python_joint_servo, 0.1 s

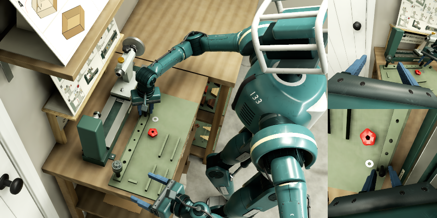R joints 52 31 -60 96 58 -99 131, 464 -143 58, 1 0 -100, 97 23 1, 34. L joints -30 80 3 131 -16 -10 -96, 445 257 196, 83 -49 -26, -51 -86 -1, 86. Torso joints 451. Base. Camera 406 776 1324, -1 -59 -80, -100 -3 4
right.servo_j([0.908, 0.540, -1.054, 1.677, 1.016, -1.736, 2.279])
right.gripper.move(0.034)
left.servo_j([-0.520, 1.399, 0.058, 2.282, -0.285, -0.177, -1.684])
left.gripper.move(0.086)
torso.move(0.451)
base.move(0.000, 0.000, 0.000)

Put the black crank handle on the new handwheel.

right.servo_j([0.903, 0.540, -1.055, 1.675, 1.011, -1.728, 2.277])
